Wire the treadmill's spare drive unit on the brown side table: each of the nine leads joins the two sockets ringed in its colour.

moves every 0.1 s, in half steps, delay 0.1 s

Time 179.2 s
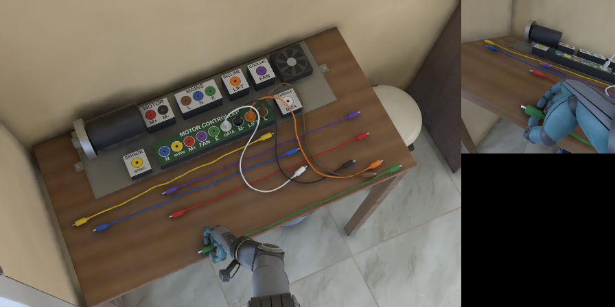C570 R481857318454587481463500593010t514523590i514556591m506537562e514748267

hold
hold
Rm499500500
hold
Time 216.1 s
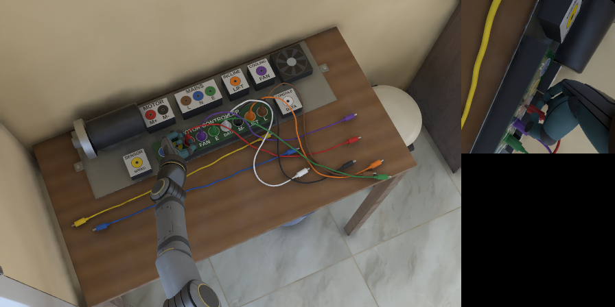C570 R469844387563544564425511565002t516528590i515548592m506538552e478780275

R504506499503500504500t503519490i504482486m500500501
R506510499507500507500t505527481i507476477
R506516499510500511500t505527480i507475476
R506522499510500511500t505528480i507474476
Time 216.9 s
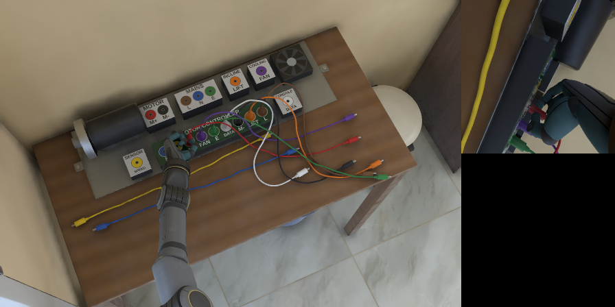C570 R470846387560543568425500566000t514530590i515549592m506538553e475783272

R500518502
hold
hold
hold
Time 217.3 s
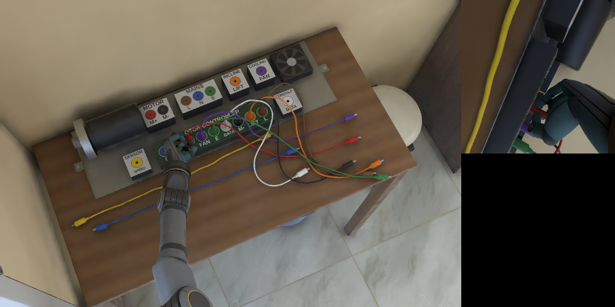C570 R470846387559542569425498566000t512531590i515549592m506538552e475784273

R502504502493500495500t505521486i505477483
R502494502489500492500t502508496i502491496
R502490502489500492500t500499500i499500500
R500488500491500493500t500499500i500501500
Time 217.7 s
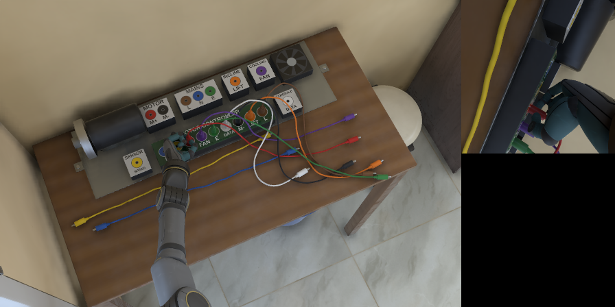C570 R470845387560544567425503566001t513530590i515550593m506538552e474784272

R495474497t499498500i499502500
R490456489t499498499i500502499
R481438479499500504500t499495499i499505499m500500502
R476426473500502512500t501495500m500499505
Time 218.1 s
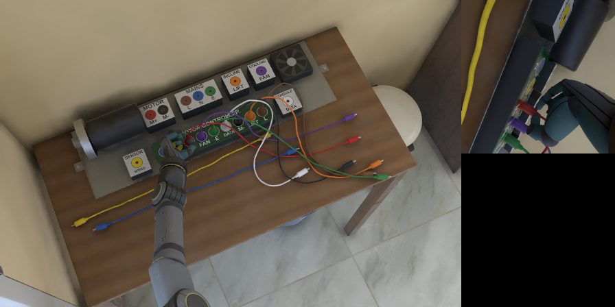C570 R468840385561544566425505566006t512527590i515553592m506538553e474779270

R474422471500504526500e509440466
R474424471501504536500t502498501m500500505e507446463
R470430472500504544500i500500499m500500505e505452461
R465438471499504547500
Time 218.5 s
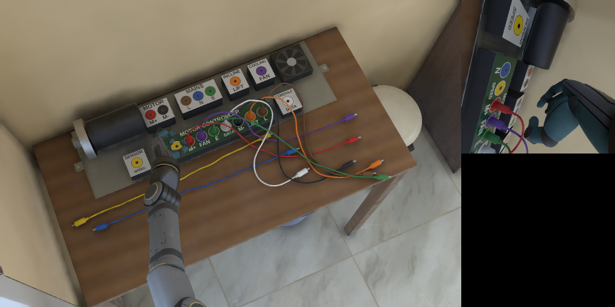C570 R463827380554554565426492567011t514523590i514556592m506537559e476770264

R459452466497502549500m500500503e512458468
R452466460497502547500e518460473
R445480455495500547500
R443488454493498548500
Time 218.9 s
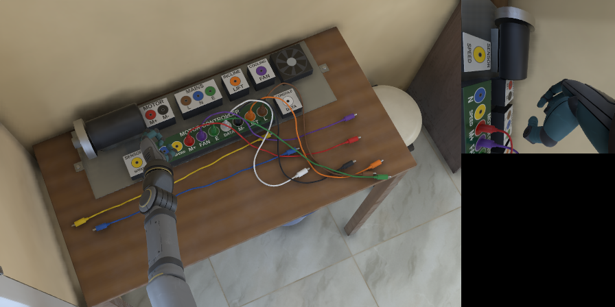C570 R453821373535569563433472569011t514523591i514556591m506537562e479763259

R441492454491496548500
R439496454486494546500
R437498455484494545500
R439498452480492543500
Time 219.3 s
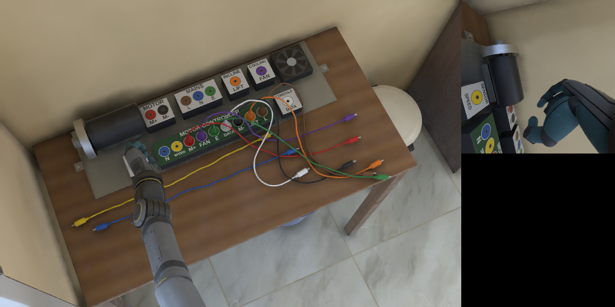C570 R442821365514580558440460569011t514523591i514556591m506537562e485756259

R439498454478492542500
R441498454473492540500
R439500454469492537500
R439500454467492535500
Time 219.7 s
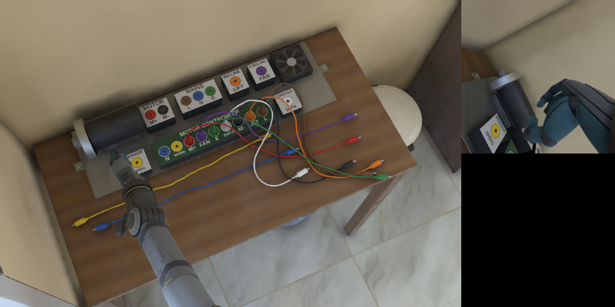C570 R433821358495588547445458572011t514523591i514556591m506537562e491753260

R439504454464494531500
R441510456462494530500
R441520456461494526500
R446530459459496524500
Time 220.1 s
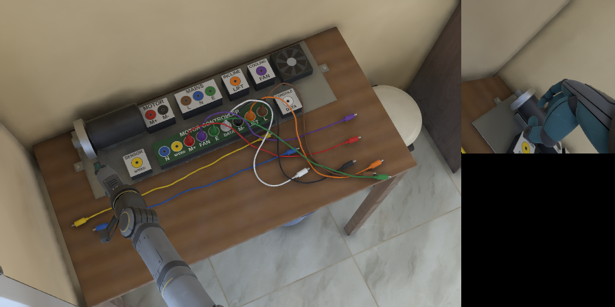C570 R422823349478594527449465579011t514523591i514556591m506537562e490754261

R450542465459498522500
R455552468457500522500
R464558475456500520500
R471562480456502520500
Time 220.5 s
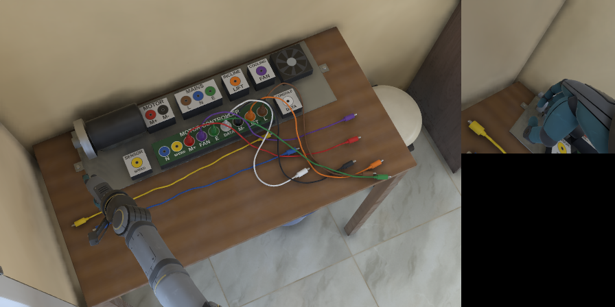C570 R414831343466594504452479585011t514523591i514556591m506537562e487758264

R480562485456504518500
R480562485456504516500
R482560486466504513500
R482558486475502510500
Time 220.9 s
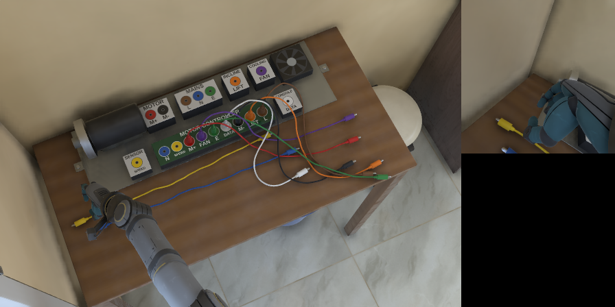C570 R410841339457589482456496589011t514523591i514556591m506537562e484765269

R489542492
hold
hold
hold
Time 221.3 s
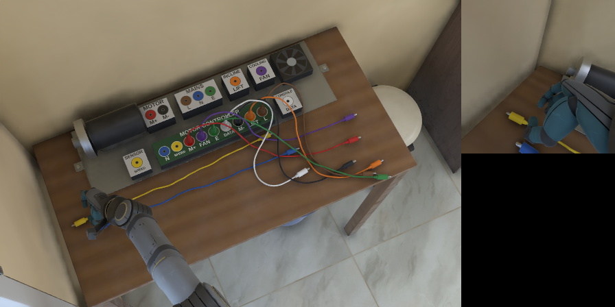C570 R408847338455586478456500590011t514523591i514556591m506537562e484768272

hold
R487512492
R473526484500498500500
R467540481
R471548484500498500500
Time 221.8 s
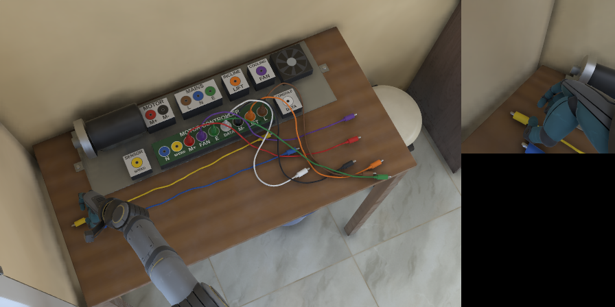C570 R405850336455587477455500589011t514523591i514556591m506537562e482770272

R482544490500498500500
R493538495
R500524500
hold
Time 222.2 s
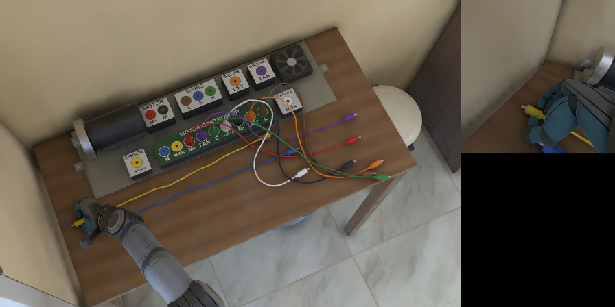C570 R402857335456587477454500589011t514523591i514556591m506537562e481775274

hold
hold
hold
Rt500505500i500495500
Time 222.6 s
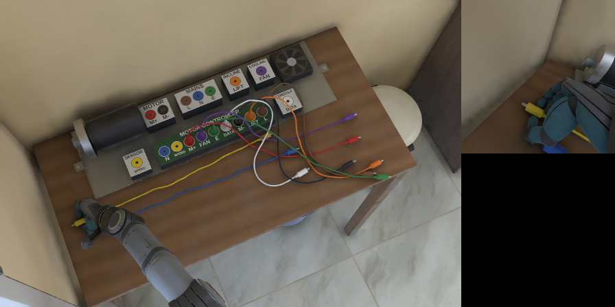C570 R402857335456587477454500589011t515523590i514556591m506537562e481775274

hold
hold
Ri501495500
hold
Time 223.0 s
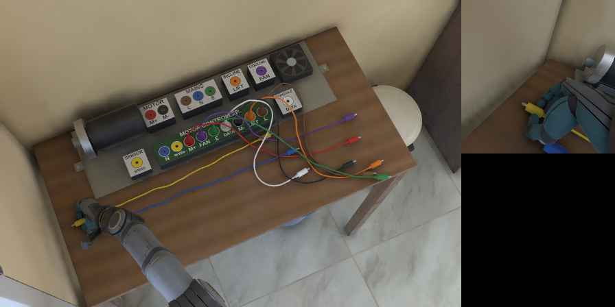C570 R403857335456587477454500589004t515527590i515551592m506537562e481775274

Rt500498500i500500501
Rt500502498i500497498m500500499
Rt500507496i501493495m500500497
Rt501511495i502490494
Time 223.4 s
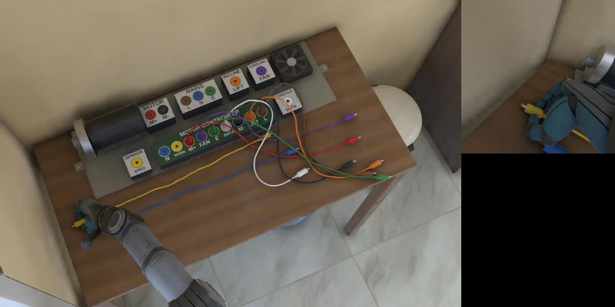C570 R402857335456587477454500589002t515528589i515548590m506537560e481775274

Rt501508496i502493496m500500497
R502488500t501505499i501495499m500500497
R502472500t500504499i500496499
R505450493m500500497
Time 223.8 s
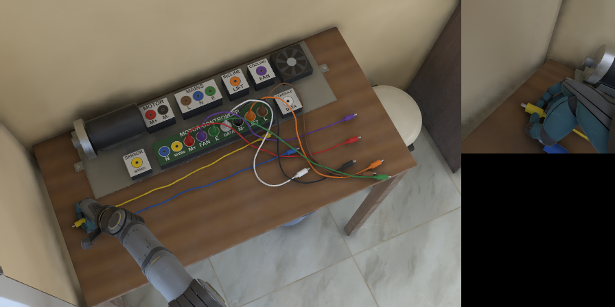C570 R403856335456587477454500589002t515528590i516549591m506537557e481774274

R510430486
R517412477498498502500m500500498
R522398471497496507500t501504499m500500498
R525390462493492509500
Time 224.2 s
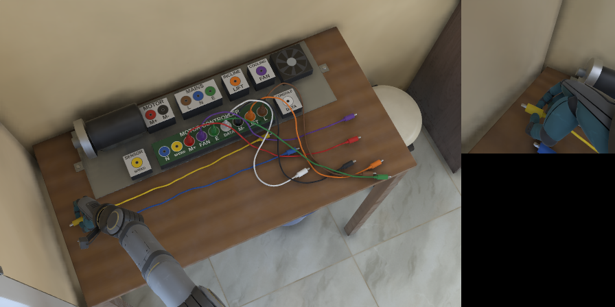C570 R404843332455586476454500589002t515528590i515549591m506537554e484765269

R529388460492492511500t501505498i501495497m500501498
R530388457492490511500t501506497i501493497e544434455
R534390455492490513500t501508496i501492496
R536392452492490513500t501509496i502491495
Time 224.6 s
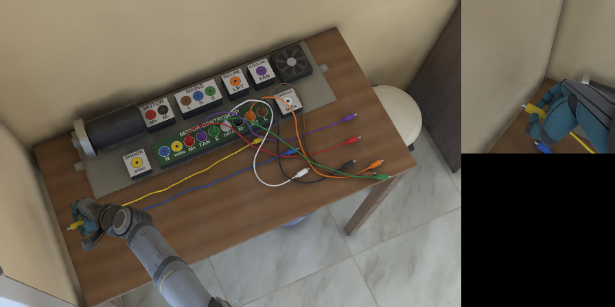C570 R409824324450582470450500586003t515528590i515548591m506538553e492753262

R537394450492490513500t501510496i502491495
R541396450492490511500t501511495i502490494
R543400447492490511500
R547400445492490511500t502512495i502488494
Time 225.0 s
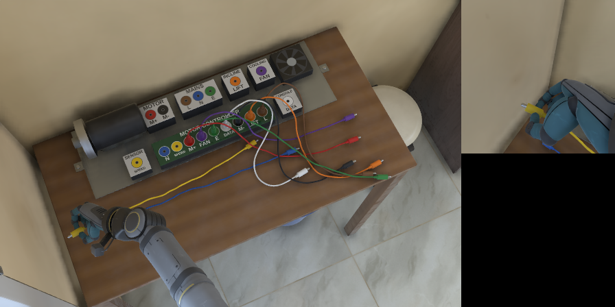C570 R416805314446576463444500583002t515529590i515548591m506538553e502745254

R547402445492490511500
R547404445492490511500
R543410449492492511500
R538420454493492509500
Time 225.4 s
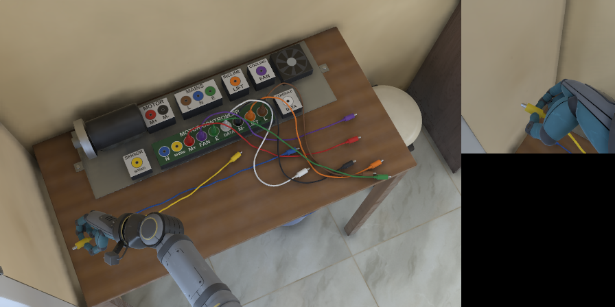C570 R423791306443571458441500581002t515529590i515548592m506538553e512740245

R533432463495494507500
R524450472t501508496i502492495
Rt501505498i501495497
hold
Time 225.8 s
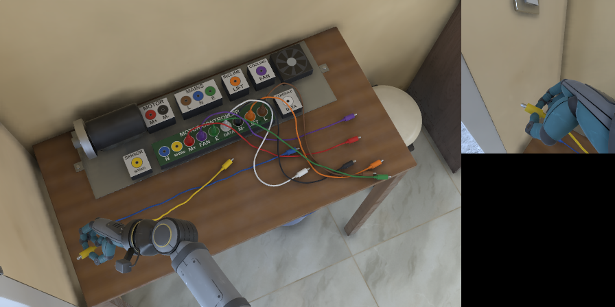C570 R427781301442568455439500579002t515528590i516548592m506538553e517738240

R502496500
Ri501494497
hold
hold
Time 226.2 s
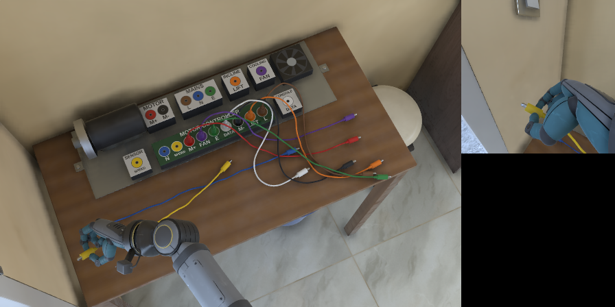C570 R427781300442568455439500579003t515528590i515548592m506538553e518738240

hold
hold
R515520508
R533540518
R552564527
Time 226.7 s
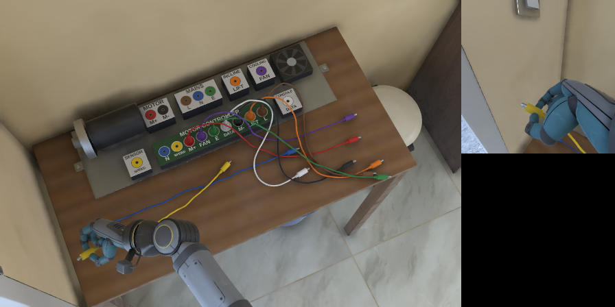C570 R428782301442568455439500579003t515528590i515548592m506538553e518738240

R563578533
R570584534509502495500
R570584534520504487500
R567576533530506482500
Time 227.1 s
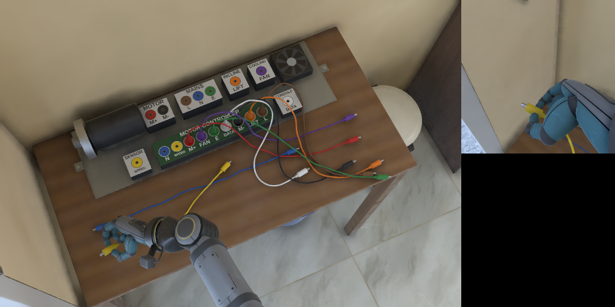C570 R438795306443570457439499579003t515528590i515548592m506538553e518738242

R563568533535508477500
R564560537539510474500
R565554541538510472500
R566544549538510472500
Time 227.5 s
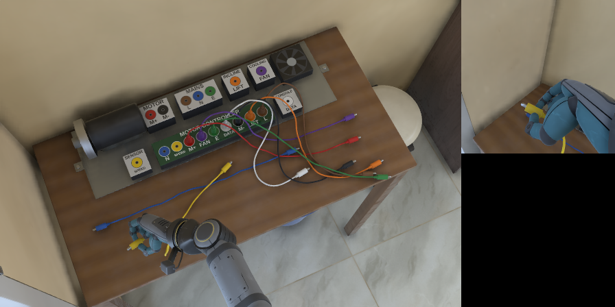C570 R449807312451583475442490581003t515528590i515548592m506538553e519738240

R567536555536510471500
R567524561536510471500
R566518563536512469500
R566512565536512467500
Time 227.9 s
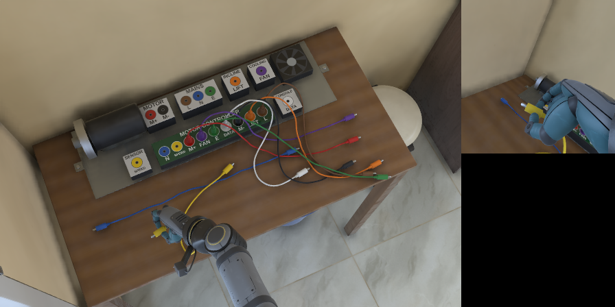C570 R461813322464593496444482581003t515528590i515548592m506538553e520738240

R564508568534510467500
R565506570531510465500
R565506570531510465500i501493496
R561506572531508463500t501507497i502492495
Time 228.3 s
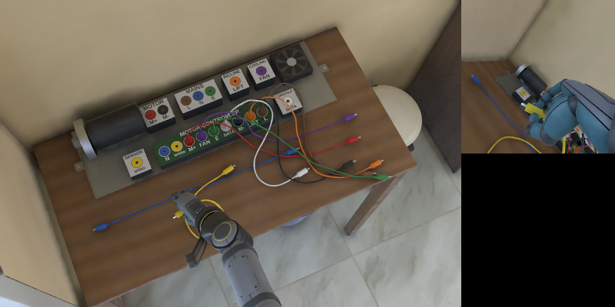C570 R472815334483597517445477580003t515528590i515548592m506538553e519738242

R553508575529508462500t501508497i502491495
R540510581527506460500t501510496i502490494
R522510586527506460500t501511495i501489493
R501510589525504460500t502512494i502488493
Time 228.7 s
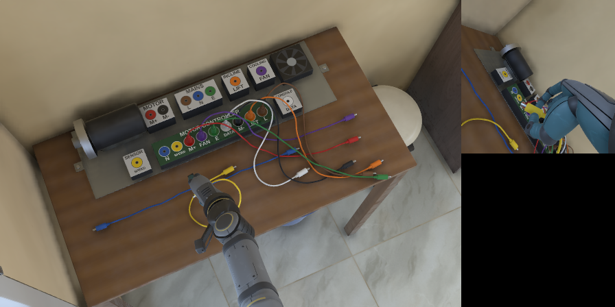C570 R482816349508594534443476579002t515528590i517548591m506538553e515740248

R481510590525502460500
R464510586522500458500
R451506582524498456500
R443502579524496456500
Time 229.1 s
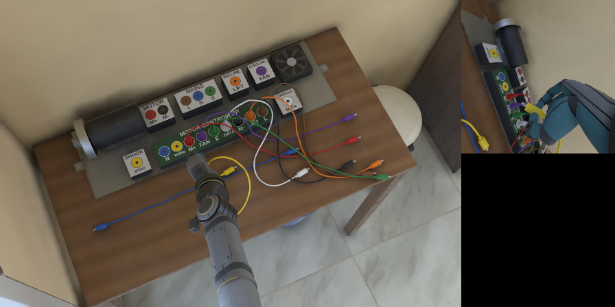C570 R479819362527586544439480577002t516528590i515548591m506538553e496747255

R438500578524496456500
R438508576522494456500
R437522570522492456500
R443540557522490456500
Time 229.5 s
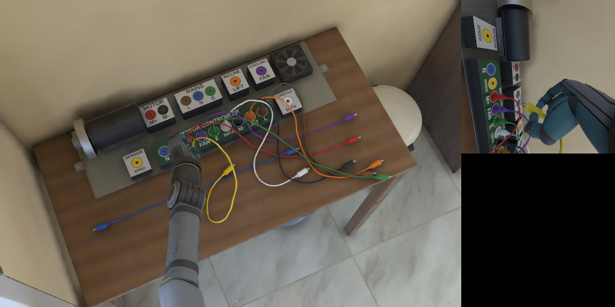C570 R471819375545570555433486573002t516528590i515548591m506538553e473769257

R452558543520490457500
R464570527519490461500
R472574514518490467500
R480570505511492478500t500508497i502492496
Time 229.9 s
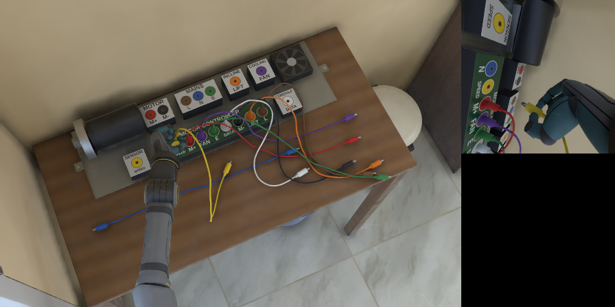C570 R463828383557551565427495568002t516528590i515548591m506538553e465789259

R488562500506496489500t500505498i501495497
R494540499
R498520500
R500506500
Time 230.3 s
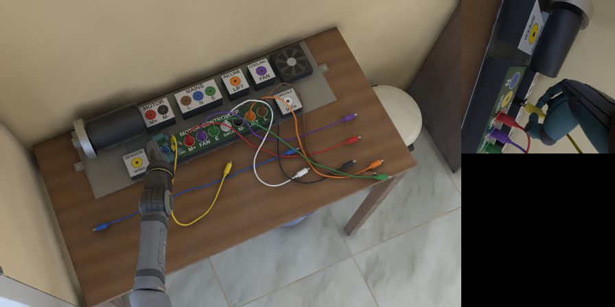C570 R461837383559544568425498566003t516528591i515548591m506538553e463797259

hold
hold
hold
hold
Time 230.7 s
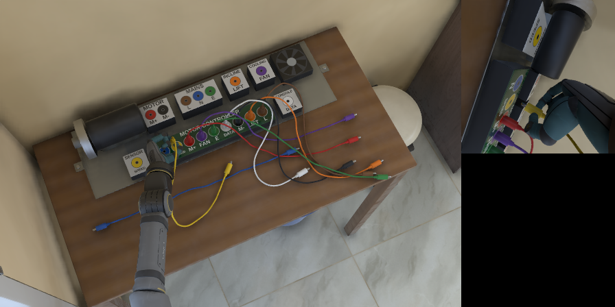C570 R461838383559544568425498566003t516528591i515548591m506538553e463797259

hold
hold
hold
hold
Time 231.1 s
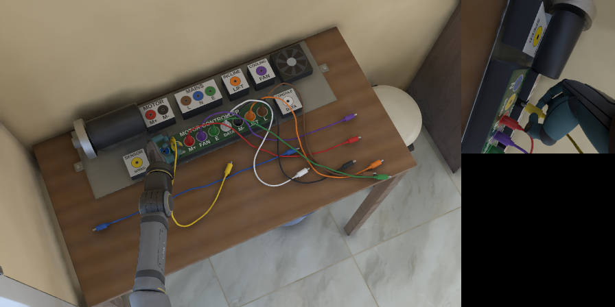C570 R461838383559544568425498566003t516528591i515548591m506538553e463797259

hold
hold
R507510505
R512518510500500502500
R512524510
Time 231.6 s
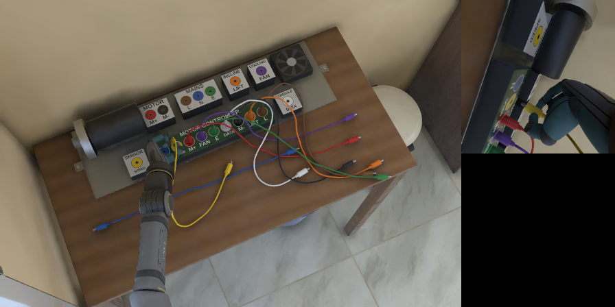C570 R462839384558544568425498566003t516528591i515548591m506538553e463797260

R507520507
R505516503
R502512500
R500510500
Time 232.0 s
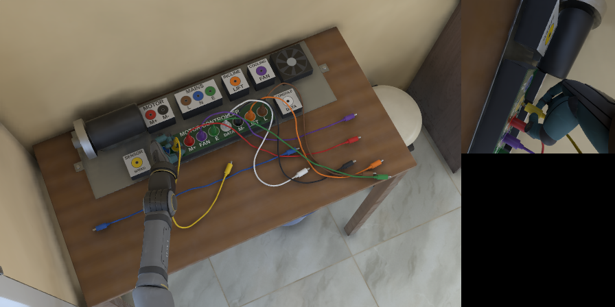C570 R462842384558544568425497566003t516528591i515548591m506538553e464798261

R500510498
Rt500506497i501494497
R500506500t501508497i502493497
Rt501509496i501492496
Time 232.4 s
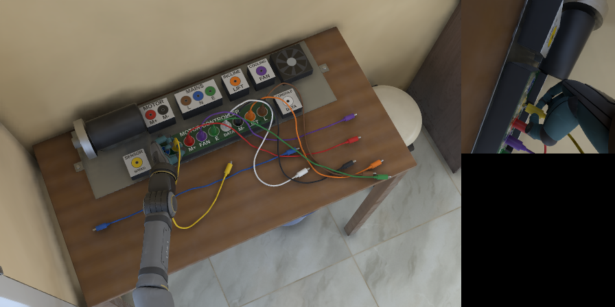C570 R462843384558544568425497566003t515528590i516548591m506538553e464799261

Rt502510496i502490495
Rt502511495i502489494
Rt502512494i502488493
hold
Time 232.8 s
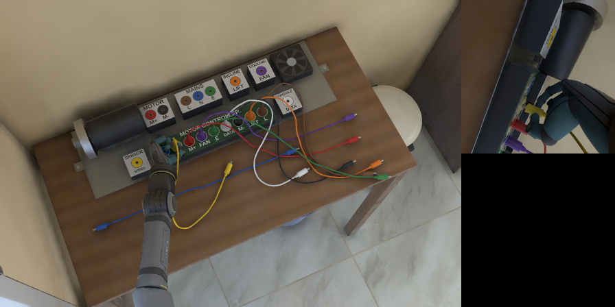C570 R462843384558544568425497566002t514529590i516548591m506538553e464799261

hold
R504504499502500500500t503511495
R504504499502500502500t504518489i504482487m500500501
R506510499505500505500t506526481i506476479
R506516499505500507500t505527480i506476478
